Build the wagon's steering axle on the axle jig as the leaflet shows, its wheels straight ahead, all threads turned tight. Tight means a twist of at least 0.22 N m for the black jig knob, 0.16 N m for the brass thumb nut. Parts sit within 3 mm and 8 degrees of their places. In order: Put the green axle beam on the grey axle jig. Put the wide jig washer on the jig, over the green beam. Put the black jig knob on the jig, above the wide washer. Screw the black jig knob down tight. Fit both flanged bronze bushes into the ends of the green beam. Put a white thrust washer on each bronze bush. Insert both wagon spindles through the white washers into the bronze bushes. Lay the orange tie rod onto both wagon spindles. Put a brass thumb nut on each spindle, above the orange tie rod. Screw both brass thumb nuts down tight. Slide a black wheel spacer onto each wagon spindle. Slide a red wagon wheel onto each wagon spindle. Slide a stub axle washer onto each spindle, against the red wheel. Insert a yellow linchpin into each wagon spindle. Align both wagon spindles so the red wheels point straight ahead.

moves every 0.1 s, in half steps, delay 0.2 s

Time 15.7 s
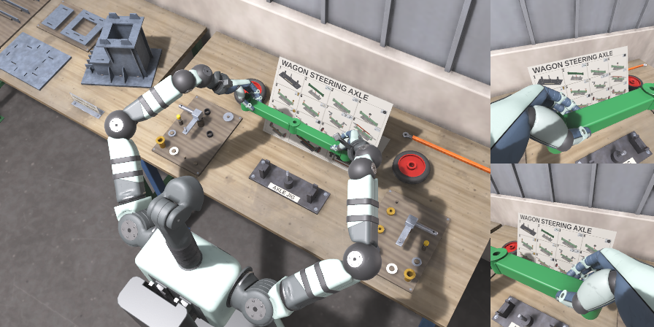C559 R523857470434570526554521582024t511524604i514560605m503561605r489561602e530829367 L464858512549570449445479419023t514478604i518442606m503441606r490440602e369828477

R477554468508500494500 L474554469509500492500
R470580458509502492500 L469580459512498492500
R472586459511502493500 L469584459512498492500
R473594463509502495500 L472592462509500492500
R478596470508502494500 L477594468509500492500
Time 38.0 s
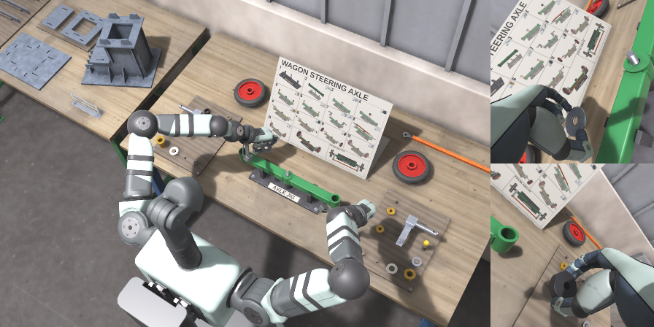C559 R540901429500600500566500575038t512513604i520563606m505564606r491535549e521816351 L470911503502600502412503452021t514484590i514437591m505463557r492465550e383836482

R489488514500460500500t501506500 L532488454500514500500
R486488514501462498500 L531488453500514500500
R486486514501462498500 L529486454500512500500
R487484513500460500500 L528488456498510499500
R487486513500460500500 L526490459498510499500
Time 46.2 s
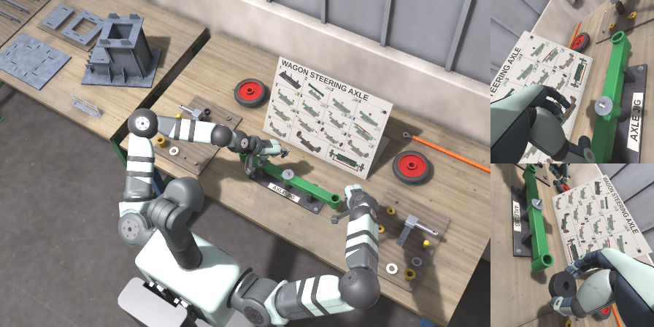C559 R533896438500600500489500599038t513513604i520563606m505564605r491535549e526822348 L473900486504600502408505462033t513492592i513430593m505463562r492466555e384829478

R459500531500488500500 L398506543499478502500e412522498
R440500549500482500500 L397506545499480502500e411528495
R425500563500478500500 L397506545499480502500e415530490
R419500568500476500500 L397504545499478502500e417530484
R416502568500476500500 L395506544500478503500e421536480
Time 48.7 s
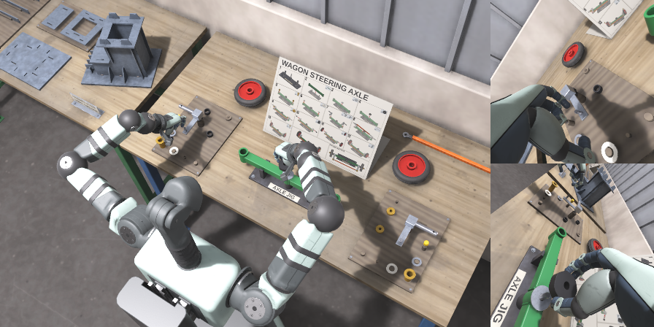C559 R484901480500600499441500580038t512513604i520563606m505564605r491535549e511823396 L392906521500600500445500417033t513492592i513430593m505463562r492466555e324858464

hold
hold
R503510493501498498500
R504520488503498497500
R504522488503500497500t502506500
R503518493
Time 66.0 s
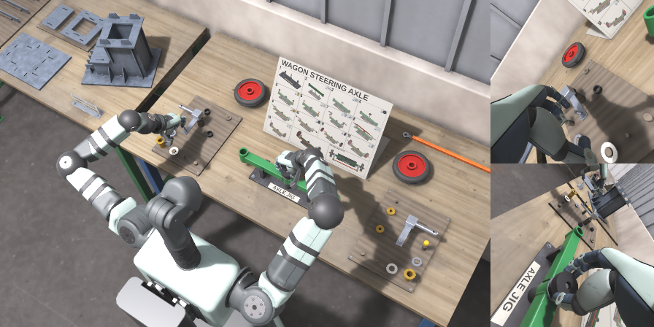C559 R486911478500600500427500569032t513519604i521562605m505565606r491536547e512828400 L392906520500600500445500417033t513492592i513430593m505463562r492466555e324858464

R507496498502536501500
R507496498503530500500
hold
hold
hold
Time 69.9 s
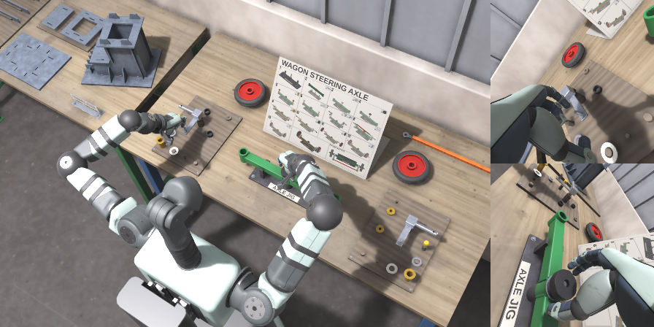C559 R486910478500600500456500590057t512504604i520574605m505574605r491534555e510823398 L392906520500600500445500417033t513492592i513430593m505463562r492466555e324858464

Lt502516509i504485507m500454538
Lt500513504i505493503m501454525
Lt499507500i502497500m501465509
Li503500500m501483500
Li502499500
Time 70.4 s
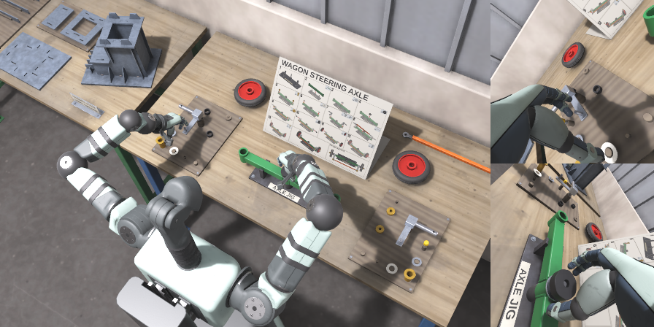C559 R486910478500600500456500590057t512504604i520574605m505574605r491534555e510823397 L392906520500600500445500417076t514508604i517411604m505427605r492466555e324858464

hold
R504488495t500503500i500496500m500497500 L500494497t500493501i501506501m500503500
R511460486500504503500t500505500i500494500m500495500e511488473 L498484499t500489501i500510501m500507500
R530442470502510507500i500494500m500495500e523480449 L494478501498500496500t500487501i500512501m500510500
R555452445501516511500t500505500i500494500m500495500 L487482500496500492500t500488500i500511500m500511500
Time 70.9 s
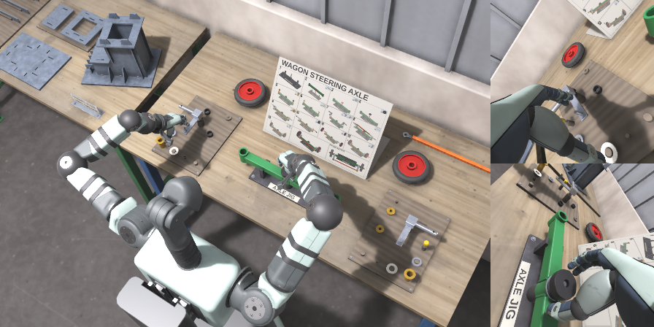C559 R486910478500600500456500590056t512505604i520574605m505573605r491534555e510823397 L392905520500600500445500417080t513509603i520412605m505411605r492466555e324858464

R573474426500522516500t500505500m500495500 L480492502493500489500t500488500i500510500m500512500
R580492421500524518500t500502500i500499500m500499500 L479500506492500488500t500493500i500511500m500512500
R581498422502524517500t501516498i499492499m500492498r500500499 L480506509492500488500t500493500i500504500m500511500
R583502420502524517500t500501500i500499500m500499500r501500500 L478510508492500488500i500504500m500505500
R582500418499524517500t501509499i500495500m500495499 L477512507493500487500t500498500i500501500m500501500
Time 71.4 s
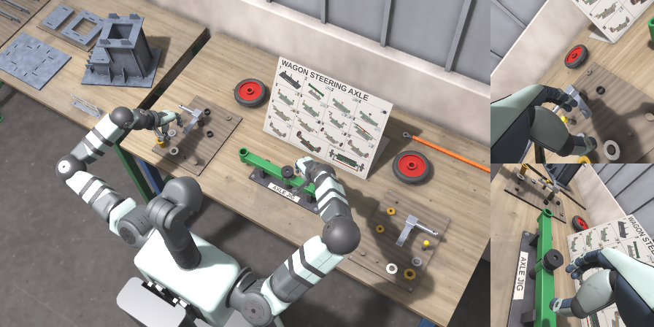C559 R500900464490599502470495595041t512512604i520566605m505566605r491534555e521820378 L389903522508600495445500417049t513491604i520430606m505428605r492466555e322861462

R581500419499524517500t500495501i501503501m500503501r500500501 L477512507493500487500t501485498i499509499m500506498r500500499
R581500419502524517500e525538402 L477512507492500488500t500499500i500502500m500502500r500500501
R581502419502524517500e520544406 L477514507492500488500t500490499i500506499m500506499r500500499
R581502419499526517500t500497500e512544409 L478516505492500488500t499506501i501497500m500499501r500500501
R580502421499526517500e504540419 L478514508492500488500
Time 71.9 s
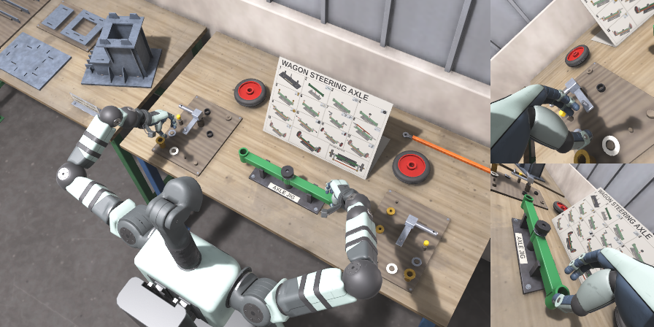C559 R522900444475597507493491599035t513516604i520564605m505564605r492534555e530827352 L383906524519597488445500417031t514481604i519438605m505436604r492466555e320868460

R575502424500522516500 L478514508493498489500
R560502438500518513500 L482512506495498491500
R550500451500516510500e500540456 L486510504494500492500m500499500
R545500457499514507500e511584455 L486508504495500493500
R555500445500516510500e515622453 L483510505494500492500
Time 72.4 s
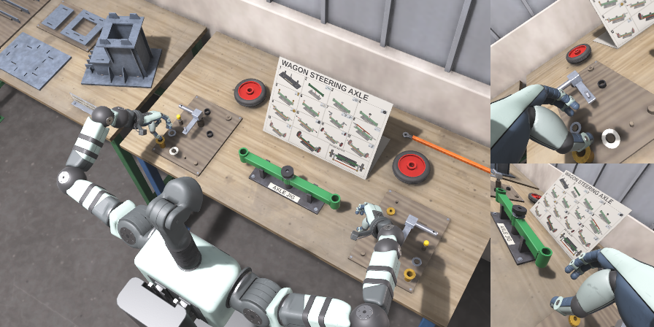C559 R541901426463592514515491598039t513514605i520565605m505565605r491534556e531838331 L378910526529594481445500416038t512486605i520435605m505436605r492466556e319872459

R571502426500520516500e508618468 L481512505493500489500
R579504415499524517500 L479514506492500488500
R579504415499524517500 L477516507492500488500
R578500417500524516500 L477516507492500488500
R579504415499526517500 L477518507493500487500
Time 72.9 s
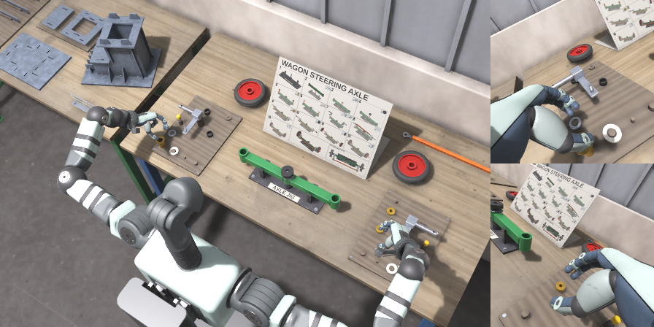C559 R557901410456587522533493594039t513513605i520565605m505565605r491534556e533863321 L374913527537589475445500417039t512486605i520435605m505435605r492466556e319872459

R574522421497524516500 L478520508493500487500
R565546429497520513500 L478518508492500488500
R545570451499514507500 L479518506493500489500
R523584475500508503500 L482516506495500491500
R505580491 L487516503495500493500
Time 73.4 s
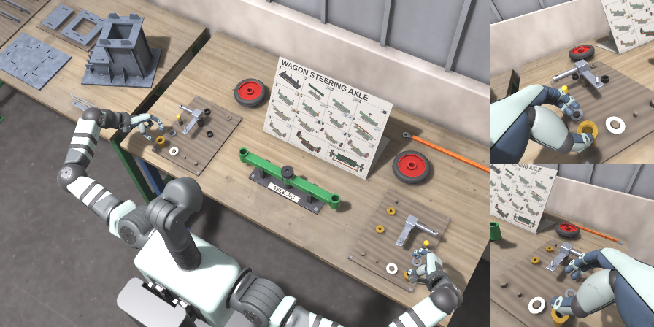C559 R576905391449580532552499585039t513513605i520565605m505565605r491534556e533865321 L369918530547582469445500417039t512486605i520435605m505435605r492466556e321869460

R498564496 L492514501
R497538497 L494510498
hold
R497500500
L498498499
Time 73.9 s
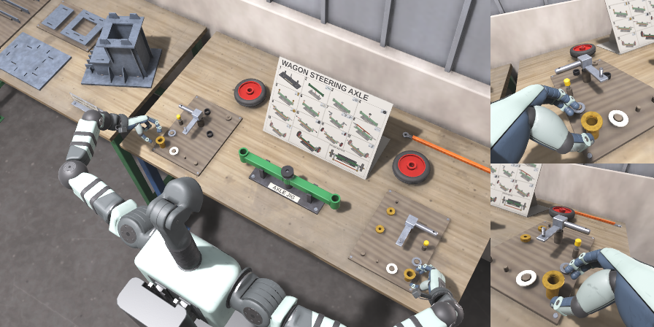C559 R579923388449579534555500584039t513513605i520565605m505565605r491534556e533869320 L366922531551579466445500417039t512486605i520435605m505435605r492466556e322868462

hold
hold
hold
R499498502 L498500499
L496500499
R497500500
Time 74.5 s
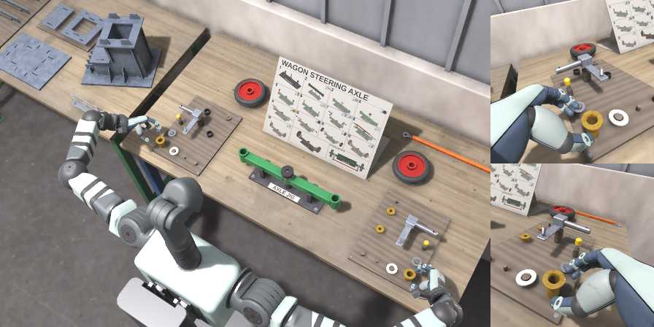C559 R579923388449579534555500583039t513513605i520565605m505565605r491534556e533869320 L366922531551579466445500417039t512486605i520435605m505435605r492466556e322868462

hold
L500500497
R496500499 L503502497
R489508504 L512516492500500497500
R480516509 L520528485
R480518509 L521532484
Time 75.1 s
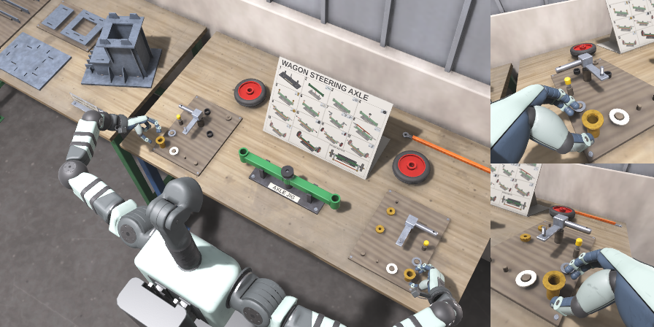C559 R579923389449579534555500583039t513513605i520565605m505565605r491534556e533869320 L366923531551579466445500417039t512486605i520435605m505435605r492466556e322867462

R485514506 L517526485
R490508502 L509514492
hold
R498500499
hold
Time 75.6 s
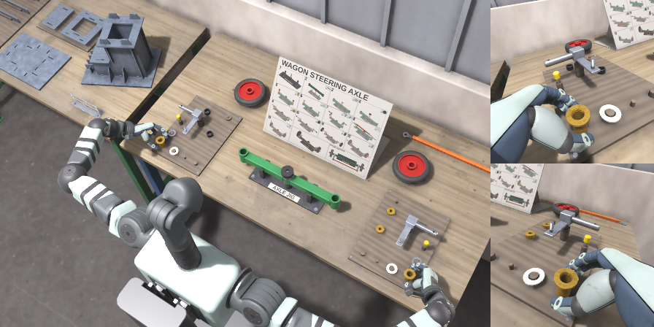C559 R576927391449579534555500583039t513513605i520565605m505565605r491534556e531874319 L371929528552578466445500417039t512486605i520435605m505435605r492466556e320871460

hold
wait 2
R498498496
R499498494
hold
hold
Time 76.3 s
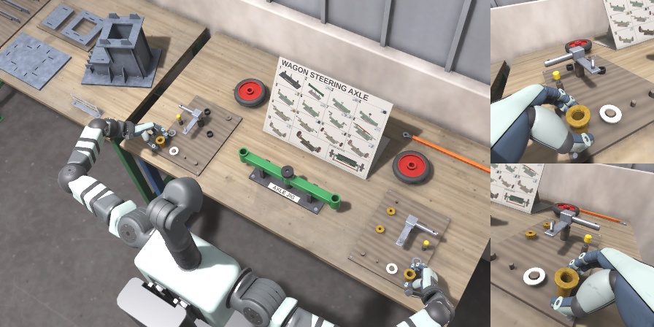C559 R576928391449579534555500583039t513513605i520565605m505565605r491534556e531874319 L371929528552578466445500417039t512486605i520435605m505435605r492466556e320871460

hold
Rt500504500i500496500m500496500 Lt500496500i500503500m500504500
Rt500506500i500494500m500495500 Lt500494500i500505500m500505500
Rm500495500 Lm500505500
Rt500505500i500494500m500495500 Lt500495500i500505500m500505500
Rt500504500i500494500m500495500 Lt500495500i500505500m500505500
Rt500504500i500494500m500495500 Lt500495500m500505500
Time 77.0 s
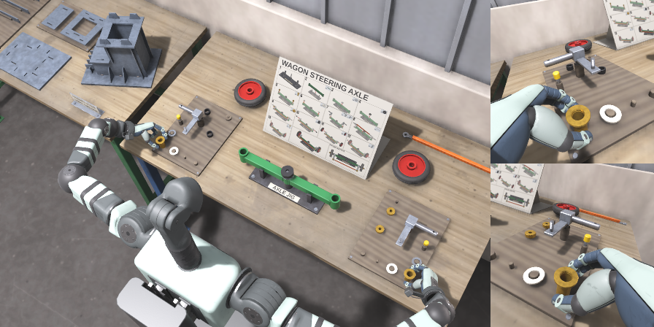C559 R576928391449579534555500583030t513518605i520560606m505561605r491534556e531874319 L371929528552578466445500417030t512482605i520439605m505439605r492466556e320871460

Rt500504500i500494500m500495500 Lt500495500i500504500m500505500
Rt500505500i499499500m500495500 Lt500495500i500504500m500505500
Rm500495500 Lt500499500i500504500m500505500
Rt500503499i499496499m500499499 Lt500498499i499500500m500501499
Rt501508498i499491498m500496498r500500498 Lt501491497i499502499m500503498r500500499
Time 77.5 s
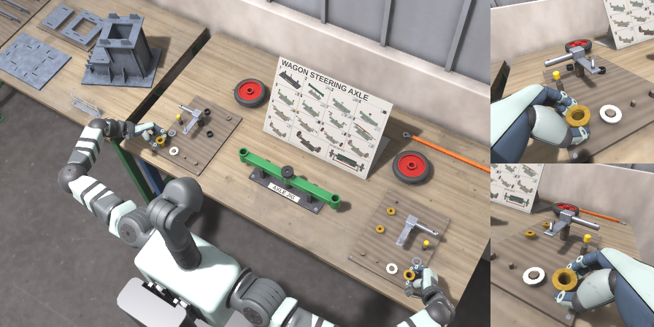C559 R576927391449579534555500583019t513523605i521554606m505554606r491534556e531874319 L371929528552578466445500417019t513477605i520444605m505445606r492466556e320871460

Rt501514495i499489497m500493496 Lt501483495i499504498m500505497r500500497
Rt501516495i499489497m500492497r500500497 Lt502481494i499507498m499508497
Rt502517495i498489497m500492497 Li499507498
Rt502516495r500500498 Lt501484495r500500498
Rr500500498 Lr500500498
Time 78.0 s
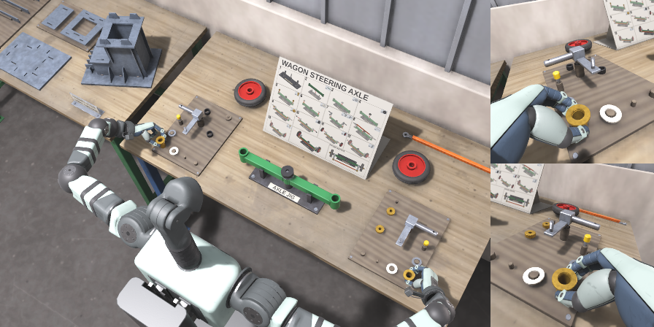C559 R576928391449579534555500583015t512525604i520553606m505553605r491534554e531874319 L371929528552578466445500417016t513474604i520445605m505446605r492466553e320871460

Ri498489496r500500498 Lm500508497r500500498
hold
Rt503516495r500500498 Lr500500498
R497496497e500490497 L498496496
R497490497 L498490496
R497482497r500501498 L498480499r500499498
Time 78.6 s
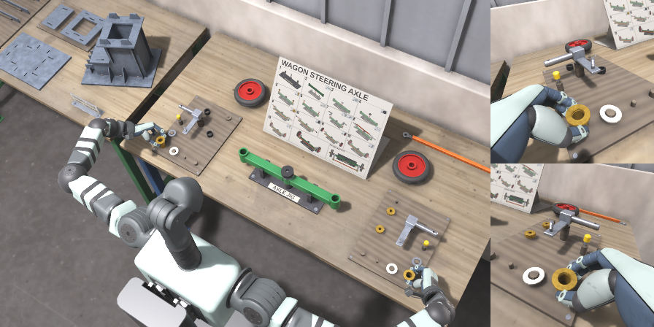C559 R576928391449579534555500583015t512525604i520552606m506553605r491534550e531874319 L371929528552578466445500417015t513474604i519445605m505446605r492466550e320871460

R497470497 L498472499
R494460501 L500460497
R488450511 L504444495
R475448531r500501499 L526436490t500484495r500499499
R456458554 L556442481
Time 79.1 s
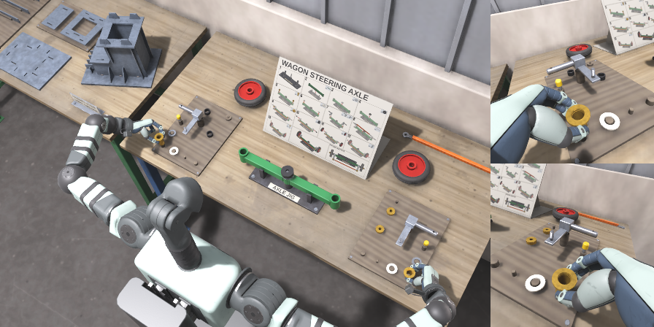C559 R575921391449579534555500583015t512525604i520552606m506553605r491535548e531873318 L371922528552578466445500417015t513474604i519446605m505446605r492465548e320871460

R441468573 L584456473
R434474578502500501500 L595472469
R434476578 L601478468
R434478578 L602482467
R434478578 L599482467
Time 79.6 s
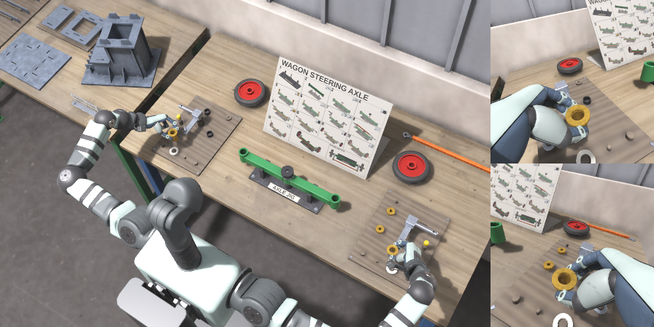C559 R562912408449579534555500584015t512525604i520552606m506553605r491536547e531874318 L389911523552579466445500417015t512474604i519446605m505446605r492464547e320872459

R433478579 L599482467
R433478579e518434538 L602480467
R435478576 L601480468
R437478578 L601480468
R436476579 L600482465
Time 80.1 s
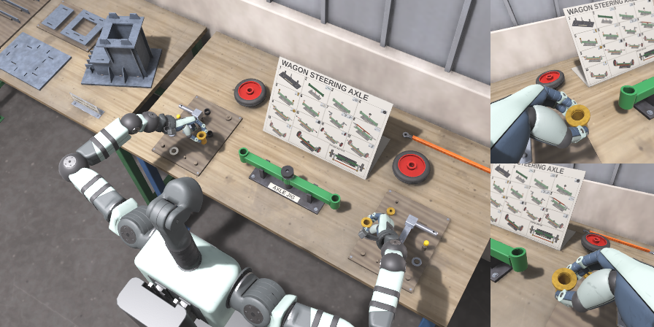C559 R544907429448579533555500584015t512525604i520552606m506553605r491536547e534862324 L416906515551579466445500417015t512474604i519446605m505446605r492464547e324861464

R435480576 L597482466498500499500
R440480570503502500500 L591484468
R451488558 L577490475
R463500542 L555502480
R475506524 L534506487
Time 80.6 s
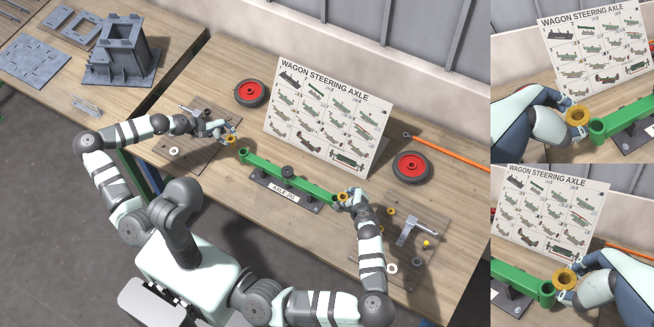C559 R528903449449579534555500583015t512525604i520552606m506553605r491536547e537846341 L441902508552578466445500417015t512474604i519446605m505446605r492464547e339846474

R488504508
Rt504517494m499493497r500501500
L497498497
hold
hold
